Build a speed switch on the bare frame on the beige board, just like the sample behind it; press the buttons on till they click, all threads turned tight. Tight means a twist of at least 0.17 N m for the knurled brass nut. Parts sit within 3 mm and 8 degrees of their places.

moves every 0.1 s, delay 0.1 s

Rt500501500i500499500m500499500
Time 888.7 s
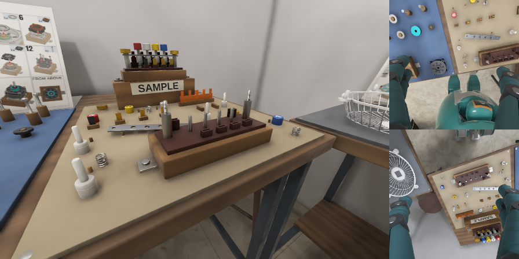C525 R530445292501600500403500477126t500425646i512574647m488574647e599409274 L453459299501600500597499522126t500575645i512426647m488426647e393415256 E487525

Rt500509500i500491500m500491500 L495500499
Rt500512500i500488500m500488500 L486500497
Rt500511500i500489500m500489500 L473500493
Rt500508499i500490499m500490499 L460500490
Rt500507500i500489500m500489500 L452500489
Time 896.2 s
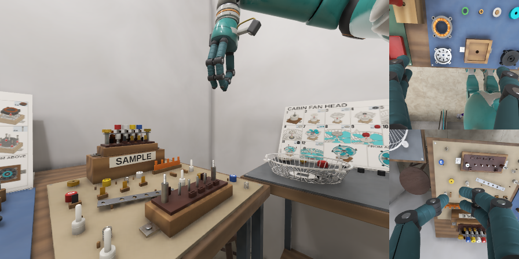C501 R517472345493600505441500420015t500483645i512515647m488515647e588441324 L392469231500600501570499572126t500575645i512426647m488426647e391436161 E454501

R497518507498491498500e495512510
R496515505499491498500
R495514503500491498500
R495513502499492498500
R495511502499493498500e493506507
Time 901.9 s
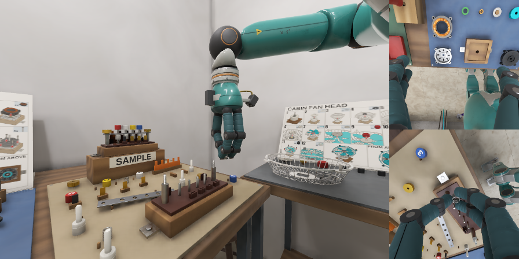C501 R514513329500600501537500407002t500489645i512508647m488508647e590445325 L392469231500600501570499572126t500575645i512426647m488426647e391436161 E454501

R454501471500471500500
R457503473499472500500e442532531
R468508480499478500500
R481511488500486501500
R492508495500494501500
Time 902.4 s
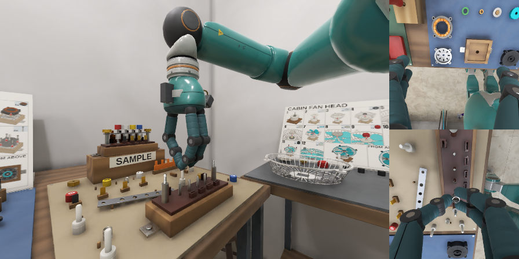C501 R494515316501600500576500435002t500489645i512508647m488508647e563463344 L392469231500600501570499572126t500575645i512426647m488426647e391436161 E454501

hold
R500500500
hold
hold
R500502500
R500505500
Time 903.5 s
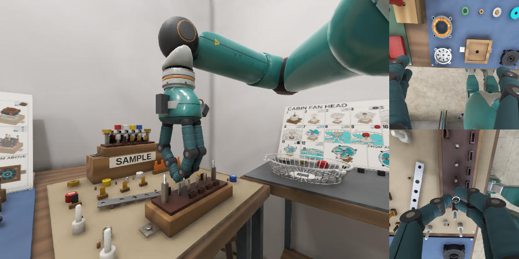C501 R493519315501600499578499437002t500489645i512508647m488508647e561466345 L392469231500600501570499572126t500575645i512426647m488426647e391436161 E454501

R500504500
R500505500
R500506500
R500506500
R500506500
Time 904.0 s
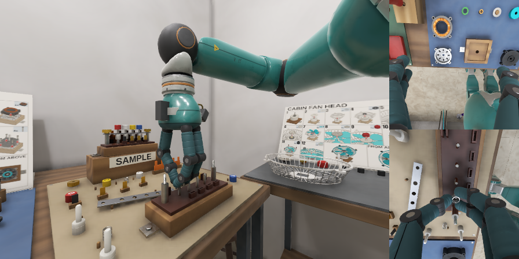C501 R493522315501600499578499437002t500489645i512508647m488508647e561467345 L392469231500600501570499572126t500575645i512426647m488426647e391436161 E454501

R500506500
R500504500
hold
hold
R500500500t500501500
Rm500499500
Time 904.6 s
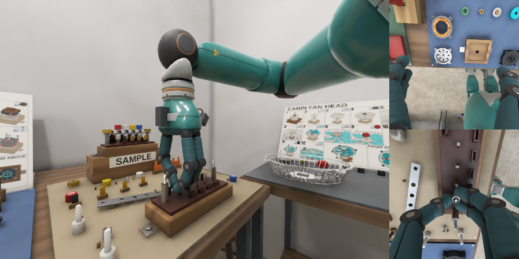C501 R493524315501600499578499437002t500489645i512508647m488508647e561468345 L392469231500600501570499572126t500575645i512426647m488426647e391436161 E454501

Rt500499500i500501500m500501500
Rt500498500i500503500m500502500
Rt500496500i500504500m500504500
Rt500495500i500505500m500505500
Ri500505500m500506500
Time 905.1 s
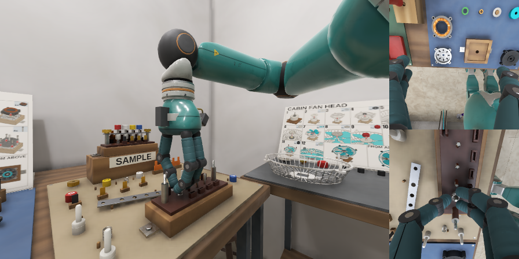C501 R493524315501600499578499437009t500486645i512512647m488511647e561468345 L392469231500600501570499572126t500575645i512426647m488426647e391436161 E454501

hold
hold
hold
R500499500
R500494500
R500487500500498500500
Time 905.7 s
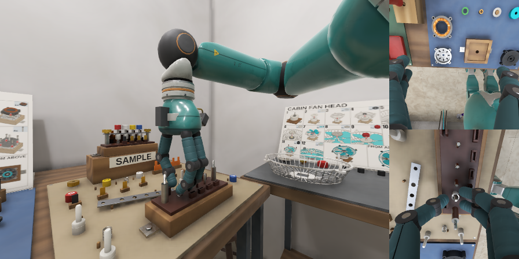C501 R493524315501600499578499437015t500483645i512515647m488516647e561468345 L392469231500600501570499572126t500575645i512426647m488426647e391436161 E454501

R499476499500489500500
R496468497500480500500
R484475489500473500500
R471489480500469500500
R464504476500468500500e445516505
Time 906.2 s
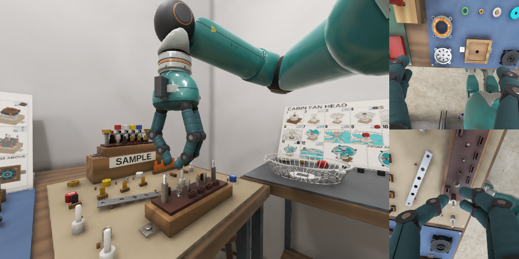C501 R490512313500600500591499459015t500483645i512515647m488516647e555466346 L392469231500600501570499572126t500575645i512426647m488426647e391436161 E454501

R463514475500468501500e448518501
R465519476500469501500e452518497
R469520479501472501500
R479518486501480501500
R489515493500488501500
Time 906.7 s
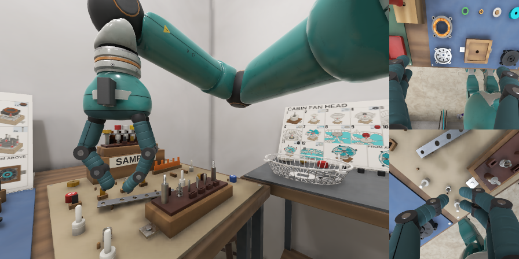C501 R471519301500600500599500516015t500483645i512515647m488516647e528475346 L392469231500600501570499572126t500575645i512426647m488426647e391436161 E454501

R496508497500494501500
R500503499500498500500
hold
R500500500
R500501500
R501506500
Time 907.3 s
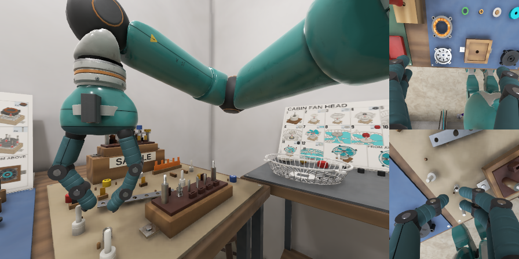C501 R468523299500600500596500528015t500483645i512515647m488516647e525478345 L392469231500600501570499572126t500575645i512426647m488426647e391436161 E454501

R501513500
R501519500
R500522499
R500518499
R500512500
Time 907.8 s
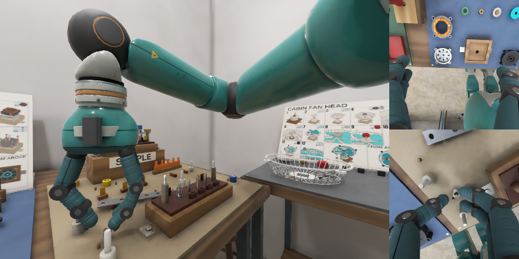C501 R469531299500600500596500528015t500483645i512515647m488516647e526482345 L392469231500600501570499572126t500575645i512426647m488426647e391436161 E454501

hold
R500502500
hold
hold
Rt500505500i500495500m500494500
hold
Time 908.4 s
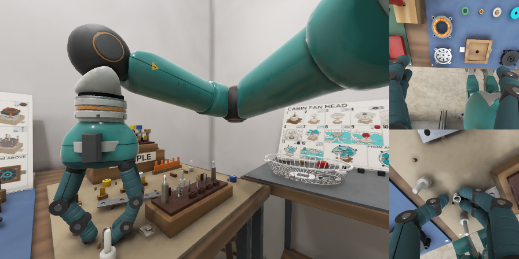C501 R469534298500600500596500528015t500483645i512515647m488516647e526484345 L392469231500600501570499572126t500575645i512426647m488426647e391436161 E454501

Rt500505500i500495500m500494500
Rt500505500i500495500m500494500
Rt500505500i500495500m500494500
Rt500505500i500495500m500494500
Rt500502499i500498499m500498499
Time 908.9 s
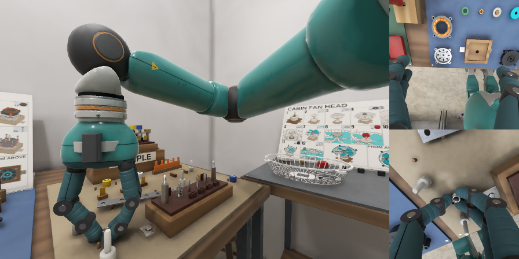C501 R469534298500600500596500528001t500490646i512509647m488507647e526484345 L392469231500600501570499572126t500575645i512426647m488426647e391436161 E454501

Rm500500499
R500496500500501500500
R500488500500502500500i500499499
R501475501500508500500
R502462501499518500500e499475502
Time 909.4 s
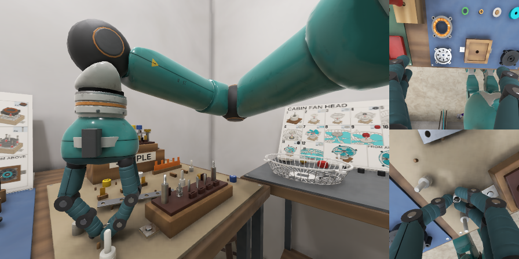C501 R469530298500600500597500525001t500490645i512509647m488507647e526481345 L392469231500600501570499572126t500575645i512426647m488426647e391436161 E454501

R509458507500525500500e512462505
R522464517500528500500e531462505
R535476526500530500500
R542488531499530500500
R543497533499529499500
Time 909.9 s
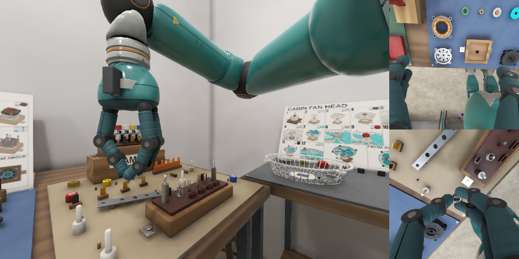C501 R480513307499600500597501476001t500490645i512510647m488507647e546465347 L392469231500600501570499572126t500575645i512426647m488426647e391436161 E454501

R542504532500528499500
R533510525500524500500
R519515515500517500500
R508515507500509499500
hold
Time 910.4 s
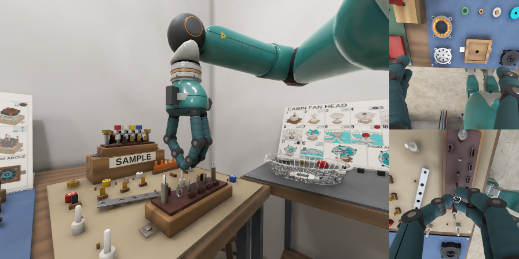C501 R496516319499600500580501439001t500490645i512510647m488507647e567461342 L392469231500600501570499572126t500575645i512426647m488426647e391436161 E454501

R500502500501501500500
hold
R500500500500500500500
R500501500
R500503500
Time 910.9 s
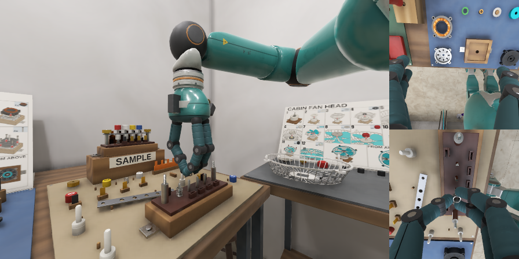C501 R497518320500600500578500437001t500490645i512510647m488507647e568461342 L392469231500600501570499572126t500575645i512426647m488426647e391436161 E454501

R500505499
R500505499
R500505500
R500505500
R500505500
